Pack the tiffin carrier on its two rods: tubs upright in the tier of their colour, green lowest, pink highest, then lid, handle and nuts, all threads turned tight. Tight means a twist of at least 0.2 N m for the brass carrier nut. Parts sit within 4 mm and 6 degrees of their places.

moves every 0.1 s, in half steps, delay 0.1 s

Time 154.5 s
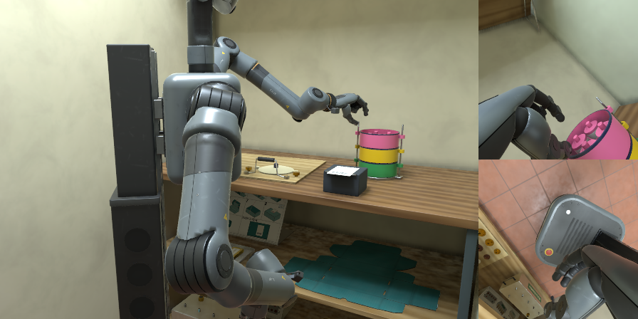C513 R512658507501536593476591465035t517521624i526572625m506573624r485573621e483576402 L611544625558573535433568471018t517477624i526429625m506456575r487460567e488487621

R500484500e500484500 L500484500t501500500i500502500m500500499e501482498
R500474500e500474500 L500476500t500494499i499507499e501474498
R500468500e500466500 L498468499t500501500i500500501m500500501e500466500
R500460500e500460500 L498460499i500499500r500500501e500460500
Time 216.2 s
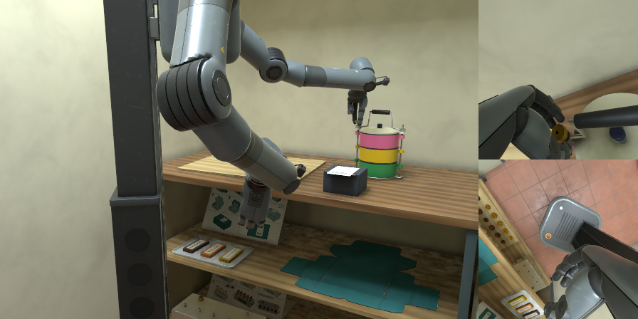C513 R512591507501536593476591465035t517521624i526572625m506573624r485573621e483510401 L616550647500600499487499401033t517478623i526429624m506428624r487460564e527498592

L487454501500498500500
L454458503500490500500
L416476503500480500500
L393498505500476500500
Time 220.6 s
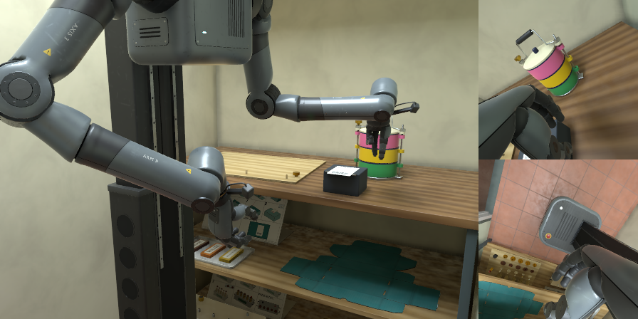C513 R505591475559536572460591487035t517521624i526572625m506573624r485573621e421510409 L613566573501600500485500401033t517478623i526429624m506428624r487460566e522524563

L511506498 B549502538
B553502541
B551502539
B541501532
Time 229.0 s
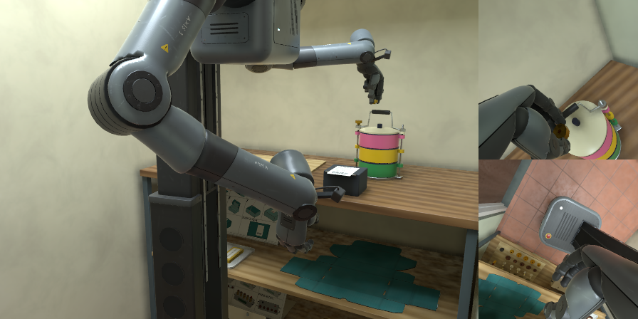C513 R539591468546536581462591481035t517521624i526572625m506573624r485573621e462510390 L627527624500600500433500425017t516472624i525437625m506440625r487458557e521489597

L568500496501536498500
L567502497499536497500
L563516497499534497500
L555540497498532499500e545492501
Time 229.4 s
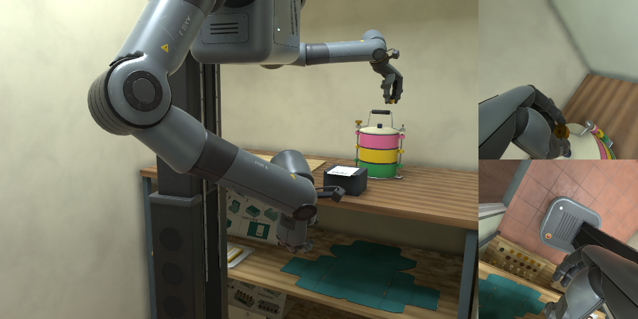C513 R539591468546536581462591481035t517521624i526572625m506573624r485573621e462510390 L642527623500600500416500446017t516472624i525437625m506440625r487458557e532487599

L540558498500526500500
L518562498501514498500
L504548498499506497500
L496524499
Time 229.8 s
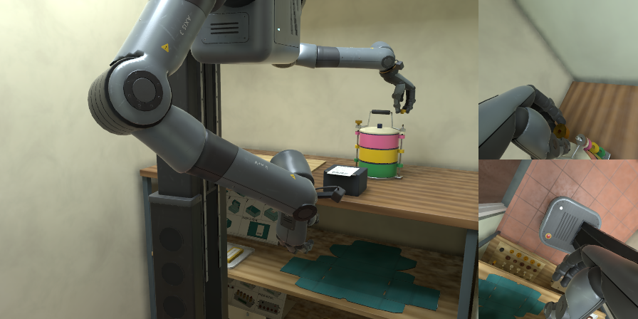C513 R539592468546537581462590481035t517521624i526572625m506573624r485573621e462510390 L649540623500600500408500461017t516472624i525437625m506440625r487458557e537488598

hold
hold
hold
hold
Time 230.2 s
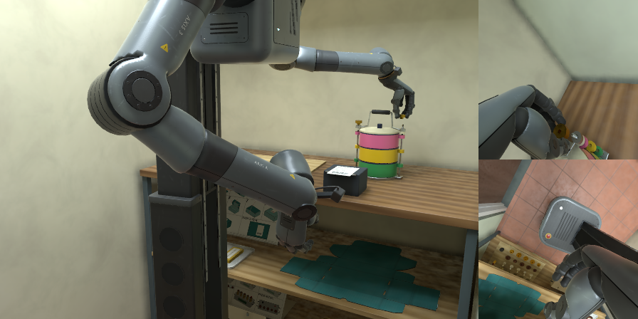C513 R539591468546536581462591481035t517521624i526572625m506573624r485573621e462510390 L649541623500600500408500461017t516472624i525437625m506440625r487458557e537489598

hold
hold
hold
L504512493
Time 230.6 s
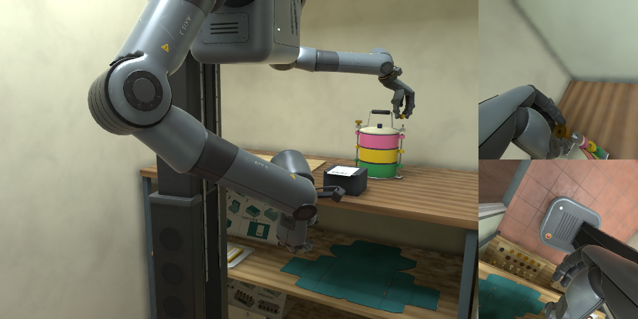C513 R539591468546536581462591481035t517521624i526572625m506573624r485573621e462510390 L649541623500600500408500461017t516472624i525437625m506440625r487458557e537489598

L507522490
L506516492
hold
L500500500
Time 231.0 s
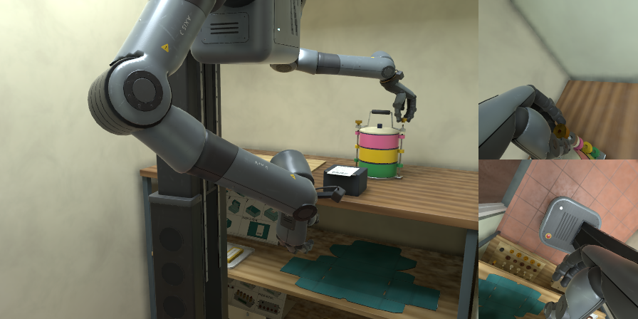C513 R539592468546536581462591481035t517521624i526572625m506573624r485573621e462510390 L650544621500600500408500461017t516472624i525437625m506440625r487458557e538490597

hold
hold
hold
L500500500
L500502500
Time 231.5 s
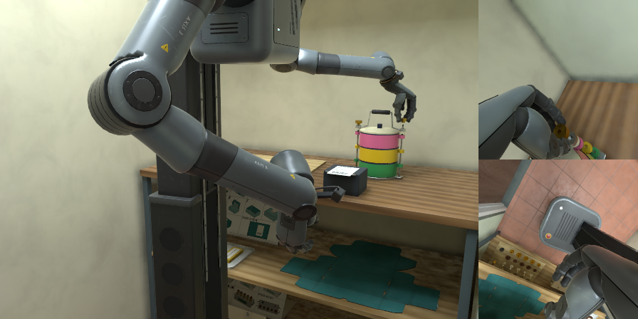C513 R539592468546536581462591481035t517521624i526572625m506573624r485573621e462510390 L650544621500600500408500461017t516472624i525437625m506440625r487458557e538490597

L499506502
L500508500
L500510500
L500510500
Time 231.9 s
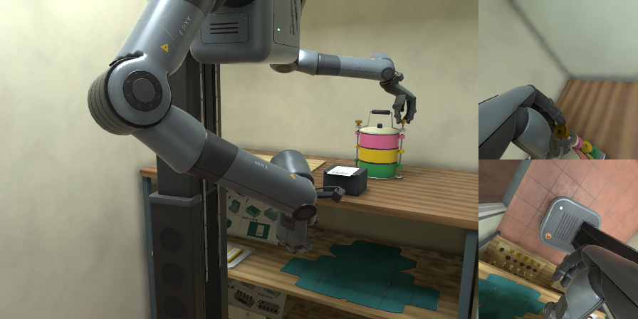C513 R539591468546536581462591481035t517521624i526572625m506573624r485573621e462510390 L650546621500600500408500461017t516472624i525437625m506440625r487458557e538491596

L500510500
L498514499
L500500500
hold
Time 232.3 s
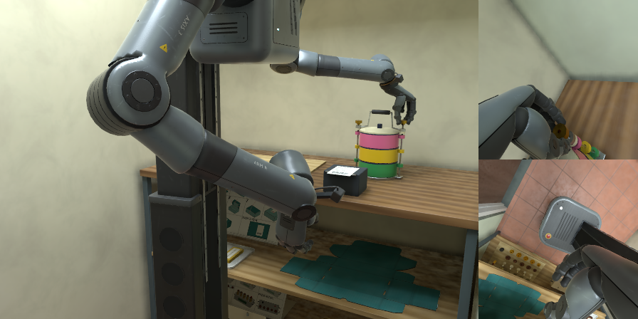C513 R538592468546536581462591481035t517521624i526572625m506573624r485573621e462510390 L650546621501600500408500461017t516472624i525437625m506441624r487458557e538491596

hold
hold
hold
hold
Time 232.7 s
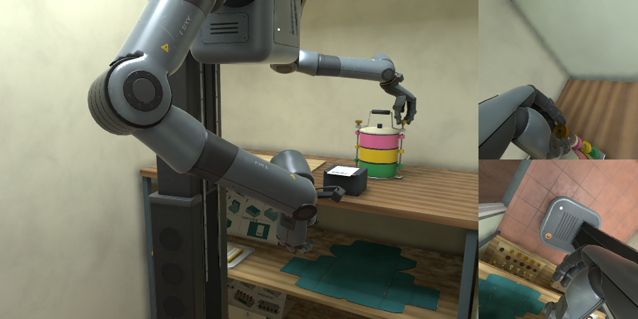C513 R539591468546536581462591481035t517521624i526572625m506573624r485573621e462510390 L650546621500600500408500461017t516472624i525437625m506440624r487458557e539491596

hold
L498502499
L497502501
L496502499
hold
